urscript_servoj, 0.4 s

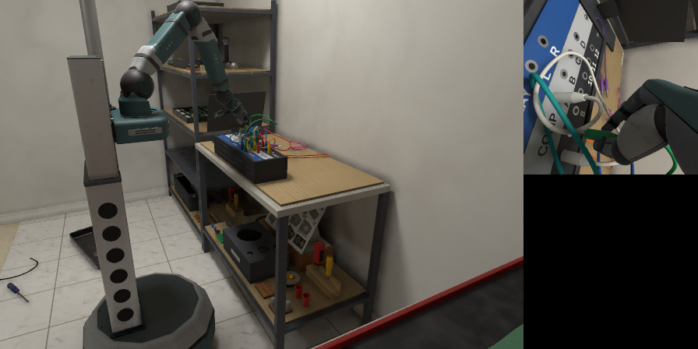R joints -21 38 121 -26 -49, 580 185 951, 47 -31 -83, 53 85 -2, 2, tips 16 34 124, 16 57 125, 7 45 62. Torso joints 723. Base. Camera -73 -1338 1339, 40 85 -35, 91 -42 0
servoj([-0.3695, 0.6624, 2.1082, -0.4622, -0.8529])
rq_move(251)
set_thumb([0.016, 0.034, 0.124])
set_index([0.016, 0.057, 0.125])
set_middle([0.007, 0.045, 0.062])
set_torso([0.723])
set_base([0.000, 0.000, 0.0000])

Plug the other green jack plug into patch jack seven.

servoj([-0.3698, 0.6871, 2.1007, -0.4790, -0.8525])
rq_move(255)
set_thumb([0.018, 0.056, 0.116])
set_index([0.020, 0.035, 0.116])
set_middle([0.007, 0.044, 0.063])
set_base([0.000, 0.000, 0.0001])
